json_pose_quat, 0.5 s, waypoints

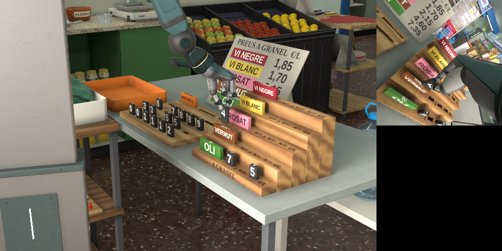R 106 -548 950, -16 -12 -98, 29 -95 7, 1, tips 16 34 125, 16 56 126, 6 45 63. Base. Camera -1323 -152 1398, 93 -18 -33, -20 -98 -1
{"arm": {"position": [0.106, -0.548, 0.950], "rotation": [0.047, 0.985, 0.143, -0.086], "gripper": 0.001, "thumb": [0.016, 0.034, 0.125], "index": [0.016, 0.056, 0.126], "middle": [0.006, 0.045, 0.063]}, "base": [0.000, 0.000, 0.000]}

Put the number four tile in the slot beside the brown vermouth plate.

{"arm": {"position": [0.030, -0.584, 0.909], "rotation": [0.060, 0.977, 0.144, -0.146], "gripper": 0.000, "thumb": [0.017, 0.044, 0.122], "index": [0.018, 0.047, 0.123]}}
